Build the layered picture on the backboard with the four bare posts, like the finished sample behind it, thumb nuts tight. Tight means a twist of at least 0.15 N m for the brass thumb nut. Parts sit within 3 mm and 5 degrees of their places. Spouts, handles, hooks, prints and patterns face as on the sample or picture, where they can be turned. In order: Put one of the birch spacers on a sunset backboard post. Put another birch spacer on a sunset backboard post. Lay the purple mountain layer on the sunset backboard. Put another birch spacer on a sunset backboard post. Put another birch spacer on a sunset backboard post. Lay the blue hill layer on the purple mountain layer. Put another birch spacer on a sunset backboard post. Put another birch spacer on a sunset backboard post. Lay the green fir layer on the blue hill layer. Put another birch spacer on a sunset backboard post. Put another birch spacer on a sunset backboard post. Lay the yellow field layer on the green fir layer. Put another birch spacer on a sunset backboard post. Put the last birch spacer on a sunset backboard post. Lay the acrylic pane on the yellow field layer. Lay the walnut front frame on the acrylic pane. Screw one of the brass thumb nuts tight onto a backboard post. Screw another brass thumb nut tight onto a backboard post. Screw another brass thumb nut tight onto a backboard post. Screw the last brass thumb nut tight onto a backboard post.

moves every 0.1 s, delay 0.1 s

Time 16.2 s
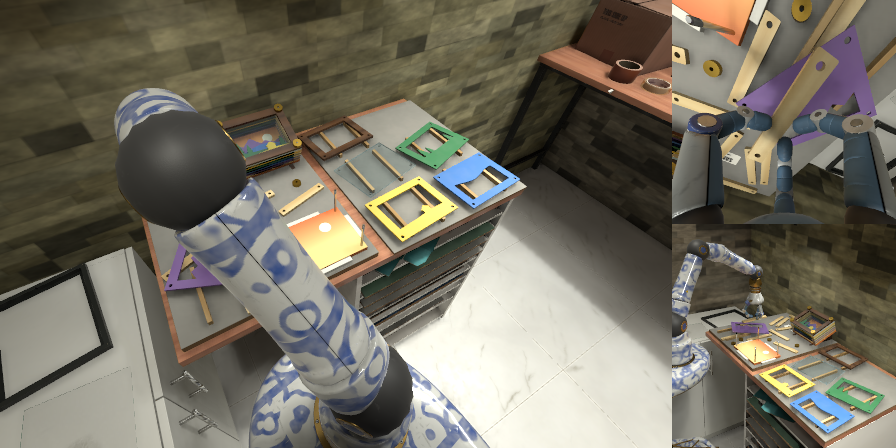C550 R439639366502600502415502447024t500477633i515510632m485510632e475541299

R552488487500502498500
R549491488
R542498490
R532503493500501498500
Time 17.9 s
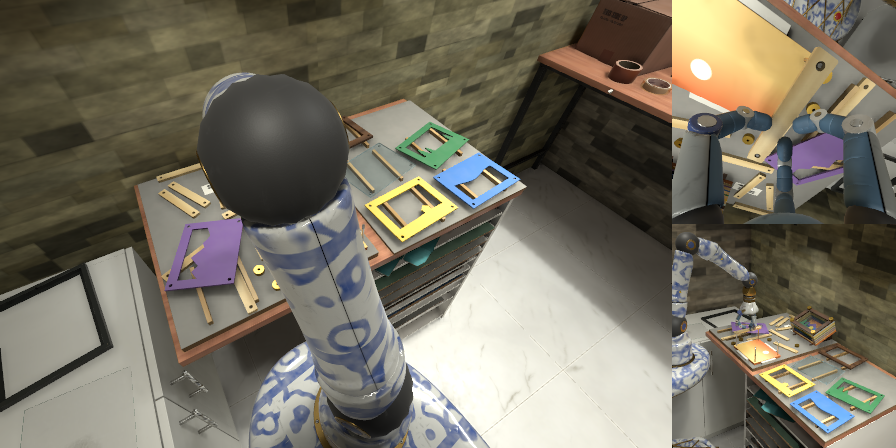C550 R467643358503600499414502449024t500477633i515510632m485510632e488535296

R501526500
R500526500i501497500m500497500
R500522500
R500516500e489506505
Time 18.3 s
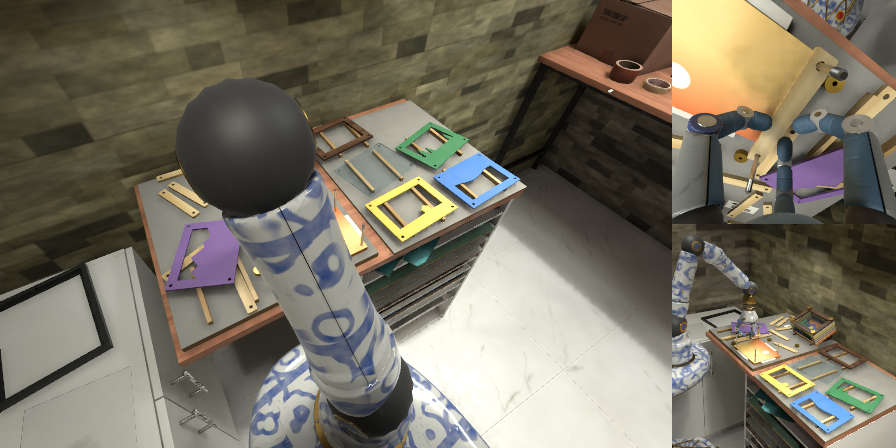C550 R468654358503600499414502449024t500477633i516510632m485510632e483538300

R500509500
hold
R500500500
hold
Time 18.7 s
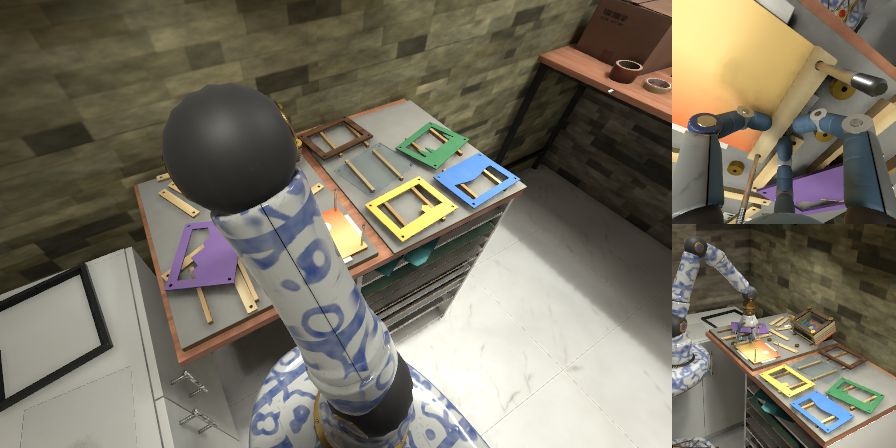C550 R467657358503600499414502449024t500477633i516510632m485510632e481539301

R500500500
hold
Rt500503498i500498499m500498499
Rt500501500i500499500m500499500
R500499500t500499500i501500500m499500500
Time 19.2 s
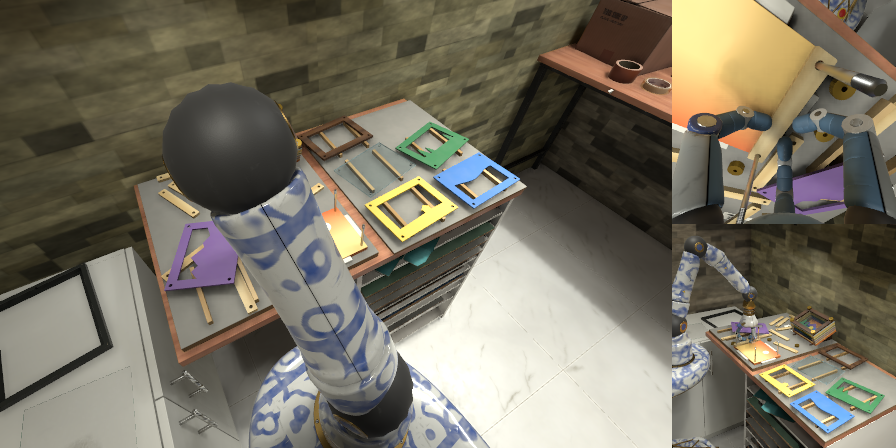C550 R467657358503600499414502449024t500477633i516510632m485510632e481539301

Rt500498500i501501500m499501500
R500498500t500498500i502501500m498501500
R500496500t500495500i506504500m493504500
R500493500t500496500i507504500m492504500
